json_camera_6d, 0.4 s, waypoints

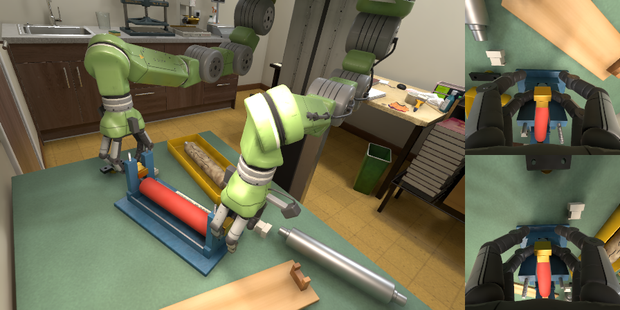R -256 24 624, -2 87 49, 58 -39 72, 40, tips 18 -28 147, 18 28 146, -18 20 146, -18 -20 146. L 4 148 489, -21 79 58, -56 39 -73, 52, tips 19 34 147, 18 -34 146, -18 -20 144, -18 21 145. Base. Camera 1336, 11 -83 -54
{"right": {"position": [-0.256, 0.024, 0.624], "rotation": [-0.817, -0.300, 0.493, 0.576, -0.393, 0.717], "gripper": 0.040, "thumb": [0.018, -0.028, 0.147], "index": [0.018, 0.028, 0.146], "middle": [-0.018, 0.020, 0.146], "ring": [-0.018, -0.020, 0.146]}, "left": {"position": [0.004, 0.148, 0.489], "rotation": [0.803, 0.476, -0.358, -0.559, 0.394, -0.729], "gripper": 0.052, "thumb": [0.019, 0.034, 0.147], "index": [0.018, -0.034, 0.146], "middle": [-0.018, -0.020, 0.144], "ring": [-0.018, 0.021, 0.145]}, "base": [0.000, 0.000, 0.000]}

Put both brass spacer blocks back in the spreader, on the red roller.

{"right": {"position": [-0.257, 0.033, 0.631], "rotation": [-0.817, -0.299, 0.493, 0.576, -0.390, 0.718], "gripper": 0.040, "thumb": [0.018, -0.028, 0.146], "index": [0.018, 0.028, 0.146], "middle": [-0.018, 0.001, 0.138], "ring": [-0.018, -0.001, 0.138]}, "left": {"position": [0.003, 0.157, 0.495], "rotation": [0.802, 0.479, -0.356, -0.558, 0.391, -0.732], "gripper": 0.052, "thumb": [0.019, 0.034, 0.146], "index": [0.018, -0.034, 0.146], "middle": [-0.018, 0.000, 0.137], "ring": [-0.018, 0.001, 0.137]}, "base": [0.000, 0.000, 0.000]}
